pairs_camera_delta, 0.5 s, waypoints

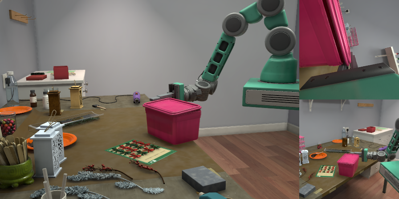R 16 10 1196, -83 18 -53, -7 -97 -23, 9. Camera 1109, -1 -98 -19

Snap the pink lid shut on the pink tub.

position x=+5 y=+3 z=+3 rotation rx=-2.2 ry=-0.6 rz=+3.1 grip=+15
